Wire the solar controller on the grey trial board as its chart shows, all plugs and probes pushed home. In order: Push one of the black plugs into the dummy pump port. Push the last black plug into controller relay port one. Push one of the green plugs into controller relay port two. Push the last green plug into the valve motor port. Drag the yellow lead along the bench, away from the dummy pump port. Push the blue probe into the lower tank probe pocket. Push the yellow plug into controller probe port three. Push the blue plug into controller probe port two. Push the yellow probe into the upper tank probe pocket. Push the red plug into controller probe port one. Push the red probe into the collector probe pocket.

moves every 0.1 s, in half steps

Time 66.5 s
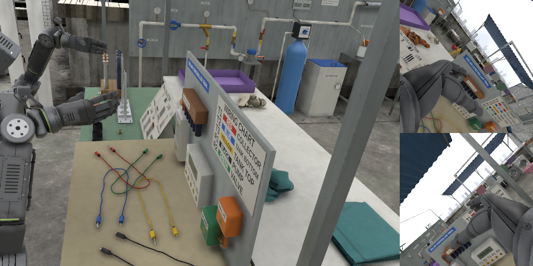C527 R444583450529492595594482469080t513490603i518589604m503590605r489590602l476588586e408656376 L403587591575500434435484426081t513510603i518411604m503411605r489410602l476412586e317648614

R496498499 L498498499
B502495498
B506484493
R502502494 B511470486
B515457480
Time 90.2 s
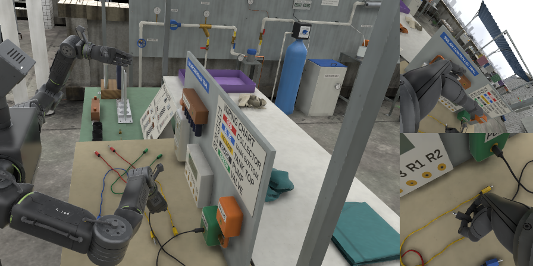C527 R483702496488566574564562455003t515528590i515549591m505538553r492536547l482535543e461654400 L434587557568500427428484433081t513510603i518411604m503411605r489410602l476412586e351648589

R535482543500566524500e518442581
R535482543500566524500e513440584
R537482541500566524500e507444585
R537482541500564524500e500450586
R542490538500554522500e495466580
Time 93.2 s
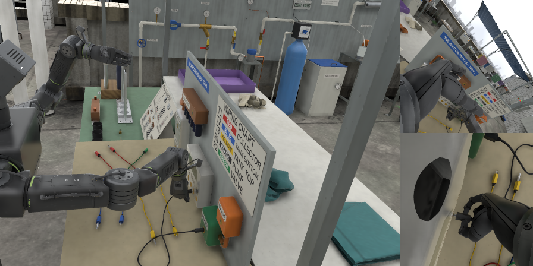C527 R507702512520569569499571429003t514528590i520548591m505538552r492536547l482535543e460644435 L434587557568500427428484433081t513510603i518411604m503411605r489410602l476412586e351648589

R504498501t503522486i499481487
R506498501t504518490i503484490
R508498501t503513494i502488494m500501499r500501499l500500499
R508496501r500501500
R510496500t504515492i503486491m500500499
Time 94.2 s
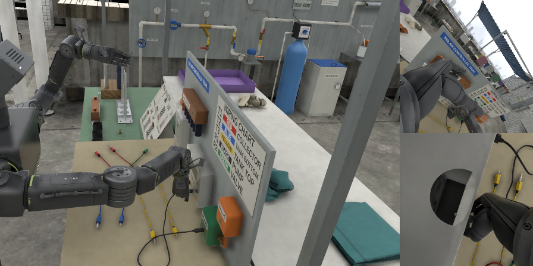C527 R509702513520569569499571429001t511530589i515549591m505538553r492537547l481535543e459645439 L434587557568500427428484433081t513510603i518411604m503411605r489410602l476412586e351648589

R518498501
R516498501
hold
R508496499
hold
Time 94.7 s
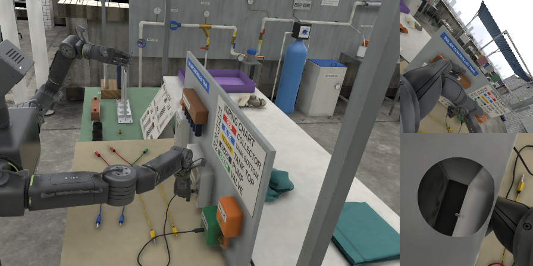C527 R510702514520569569499571429001t510530589i515549591m505538553r492537547l481535543e458645440 L434587557568500427428484433081t513510603i518411604m503411605r489410602l476412586e351648589

hold
hold
R502496498t504511495i502488494
R497496495t501500500i500499500
R497496495t500499500i499500500
R495494495t500498500i497501499
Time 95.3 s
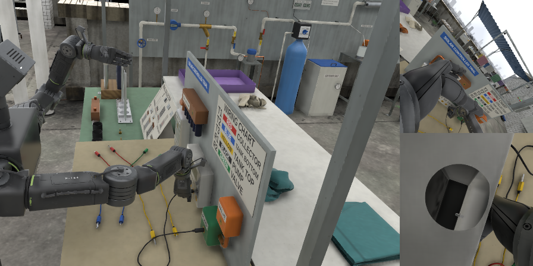C527 R511702514520569569499571429003t509529589i516551592m505538553r492537547l481535543e459645439 L434587558568500427428484433081t513510603i518411604m503411605r489410602l476412586e351647589

R488486486t500498500i499501499
R475476473t500498500i499502499e518474459
R444462453t502492501i499507499m500499503r500498502l501498502e525452417
R414456439500498500500t503493501i498508499m500500505r500499502l500499502e526430401 Le500502500
R391460441497488495500t504495501i499506500m500500505r500499504l501498505e518428404
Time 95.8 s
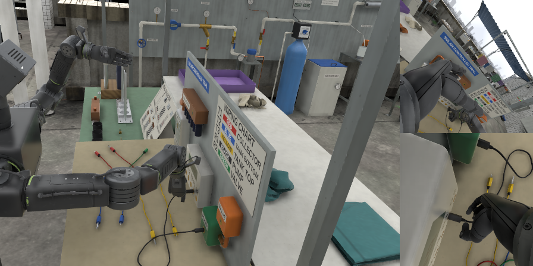C527 R504697508521569569500571430013t511522590i514558591m505537555r492535548l482534544e463638428 L434587557568500427428484433081t513510603i518411604m503411605r489410602l476412586e351648589

R384468454492476488500i500501500m500500505r500499503l500500503e508426436
R404478478487462481500m500499504r500497504l500500502e498432475
R429484499482452476500m500499504r500498503l500500501e493444505
R451488513481446472500r500499503l500500501e492460521
R460490519481442470500t501500500l500500501e491468525
